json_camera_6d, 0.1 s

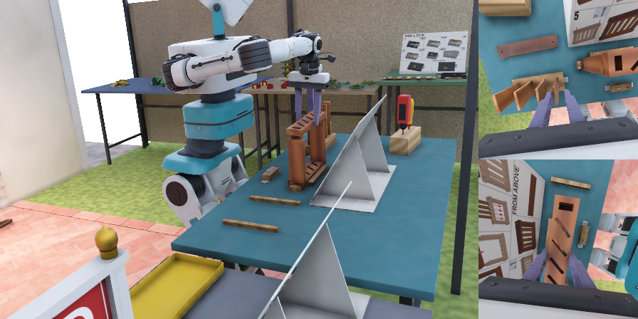R 235 -132 1552, 2 94 35, -90 -14 42, 52. L 292 -203 1789, 8 95 31, -45 31 -84, 32. Base. Camera 577, -8 -95 -31
{"right": {"position": [0.235, -0.132, 1.552], "rotation": [-0.442, 0.319, -0.838, -0.897, -0.138, 0.421], "gripper": 0.052}, "left": {"position": [0.292, -0.203, 1.789], "rotation": [0.891, 0.073, -0.448, -0.447, 0.309, -0.840], "gripper": 0.032}, "base": [0.000, 0.000, 0.000]}

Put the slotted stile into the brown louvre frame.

{"right": {"position": [0.234, -0.132, 1.552], "rotation": [-0.442, 0.319, -0.838, -0.897, -0.138, 0.420], "gripper": 0.042}, "left": {"position": [0.292, -0.203, 1.789], "rotation": [0.891, 0.073, -0.448, -0.447, 0.309, -0.840], "gripper": 0.032}, "base": [0.000, 0.000, 0.000]}
